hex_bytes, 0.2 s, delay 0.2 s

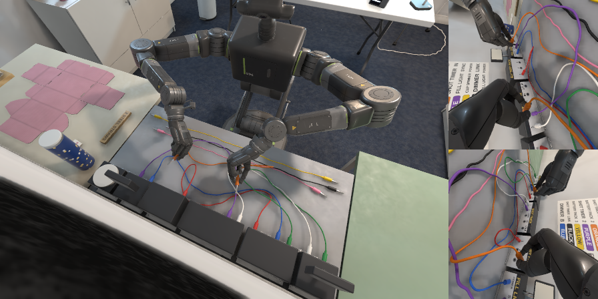R -205 683 363, -46 74 -48, 73 1 -69, 1, tips 15 36 124, 15 60 126, 7 45 64, -10 43 57, -21 42 52. L 25 683 258, -6 74 -67, 100 -1 -9, 2, tips 15 -35 124, 16 -59 125, 7 -45 63, -10 -43 56, -22 -42 51. Base. Camera 789, -3 87 49, 100 3 0

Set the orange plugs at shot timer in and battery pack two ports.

8208FA9137327F46FAFEA8018118018037F480180080080080480C7FC80080080082069D8FD8E27EF8FAFFF800800800800800800800800800800800800800800800800800800
